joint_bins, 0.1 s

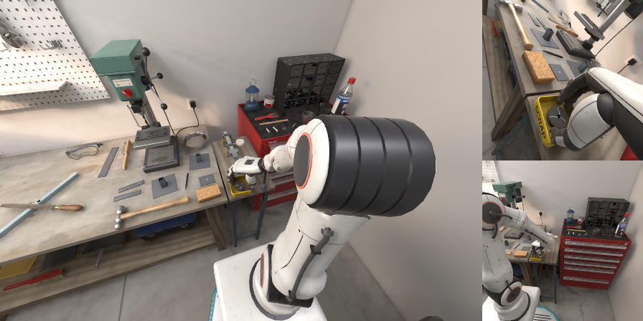R joints 24 0 139 54 51 -134, 472 -11 30, 9 8 -99, 72 68 12, 54, tips 22 29 176, 34 104 178, 9 105 178, -14 60 80, -31 60 72. Torso joints 466. Base. Head -18 45. Camera 18 132 684, 67 -21 -71, -30 -95 0

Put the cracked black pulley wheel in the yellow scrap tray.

127 125 127 122 128 136 109 128 128 128 128 128 128 128 128 128 128 128 128 128 128 128 128 128 128 128 128 128
